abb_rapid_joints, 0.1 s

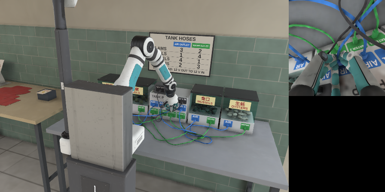R joints 16 27 110 23 19 -52, 656 -134 109, 45 0 -89, 86 27 43, 11, tips 0 -9 144, 13 -3 146, 12 12 145, -12 9 147, -7 -1 143. Torso joints 619. Base. Camera -838 -469 751, 88 32 -34, 35 -94 2
MoveAbsJ [15.7,27.2,109.5,22.7,19.0,-51.7], vmax, fine, tool0;
g_MoveTo 11.4;
Set_thumb [0.0,-9.1,144.2];
Set_index [13.0,-2.6,145.8];
Set_middle [12.2,11.7,145.4];
Set_ring [-12.4,8.7,146.6];
Set_little [-7.2,-1.4,142.8];
Set_torso [619.4];
Set_base [0.0,0.0,0.0];

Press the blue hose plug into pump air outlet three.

MoveAbsJ [15.4,27.5,108.9,22.8,18.5,-51.6], vmax, fine, tool0;
g_MoveTo 0.0;
Set_thumb [0.0,-1.1,139.2];
Set_index [-4.0,1.4,135.8];
Set_middle [0.2,0.7,136.4];
Set_ring [2.6,-3.3,135.6];
Set_little [2.8,0.6,136.8];
Set_base [0.1,0.0,0.0];
